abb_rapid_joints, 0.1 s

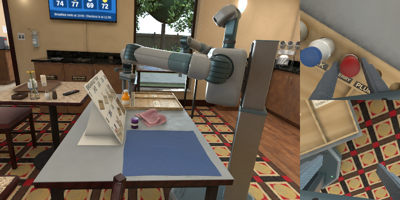R joints 102 72 -77 137 -70 103 -112, 385 -348 200, 0 0 -100, -1 -100 0, 128. L joints 97 5 -107 65 104 -78 127, 704 -21 50, 0 0 -100, 94 -35 0, 52. Torso joints 617. Base. Camera -16 1157 448, 39 -87 -30, -90 -42 5
T_ROB_R: MoveAbsJ [101.7,71.6,-77.4,136.8,-69.8,103.2,-111.6], vmax, fine, tool0;
T_ROB_R: g_MoveTo 128.0;
T_ROB_L: MoveAbsJ [96.9,4.9,-107.3,65.3,103.5,-77.7,127.3], vmax, fine, tool0;
T_ROB_L: g_MoveTo 52.1;
Set_torso [616.7];
Set_base [0.0,0.0,0.0];

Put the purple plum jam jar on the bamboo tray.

T_ROB_R: MoveAbsJ [100.4,63.7,-78.3,136.6,-71.4,100.8,-102.2], vmax, fine, tool0;
T_ROB_L: MoveAbsJ [98.5,5.2,-106.3,65.5,104.4,-79.4,127.2], vmax, fine, tool0;
Set_base [-0.1,-0.1,0.0];
